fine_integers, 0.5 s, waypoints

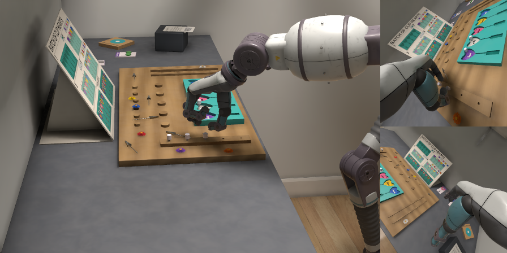R 538 -546 283, 0 0 -100, 100 0 0, 119, tips 21 -14 152, 30 130 154, 6 130 155. L 829 97 59, 15 0 -99, -46 89 -7, 10, tips 24 -37 133, 26 -80 135, 9 -55 93. Camera 1542 1374 696, -43 -81 -40, -88 47 0
53750,-54647,28290,22211,22216,6,11900,2127,-1355,15192,2996,12957,15361,573,13026,15452,82881,9666,5937,-7175,29036,-497,1031,2418,-3663,13337,2608,-8000,13500,871,-5467,9308

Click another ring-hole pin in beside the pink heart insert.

53736,-54660,28304,22201,22218,-3,11900,2125,-1353,15192,2996,12954,15362,572,13022,15453,82943,9772,3319,-7183,29021,-449,907,2407,-3663,13284,2605,-8015,13506,796,-5472,9277
